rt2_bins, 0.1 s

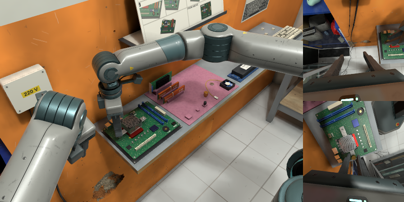R 619 203 909, 0 0 -100, -86 50 0, 25. L 539 412 1009, 37 2 -93, 8 -100 1, 79. Base. Camera 122 486 1533, 56 -50 -66, -68 -73 -2

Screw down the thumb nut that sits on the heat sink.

0 128 128 128 128 127 88 228 128 128 128 128 128 128 98 128 128 128
